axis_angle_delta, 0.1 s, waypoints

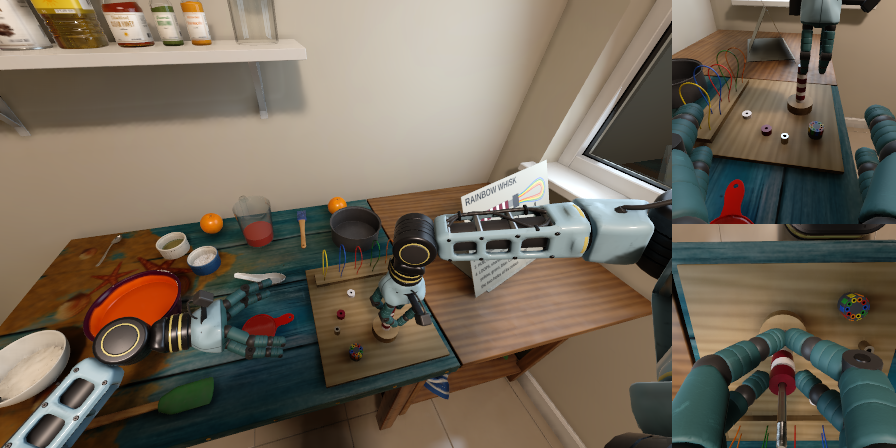R 391 -209 887, -1 0 -100, -1 100 0, 0, tips 19 -5 131, 19 8 131, -19 16 131, -19 -19 131. L 416 48 937, 14 -96 -26, -99 -15 0, 112, tips 19 66 131, 19 -66 131, -19 -66 131, -19 66 131. Base. Camera 136 -19 1388, 74 -17 -65, -22 -97 0

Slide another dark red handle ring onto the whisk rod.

right position: 0.0 0.0 -0.2; rotation: 0.24 -0.97 0.05 0.6; thumb: 0.0 0.2 -0.1; index: 0.0 -0.4 -0.2; middle: 0.0 -0.5 -0.1; ring: 0.0 0.4 -0.1
left position: -0.1 0.0 0.0; middle: 0.0 0.0 0.0; ring: 0.0 0.0 0.0
base: 0.0 0.0 0.0
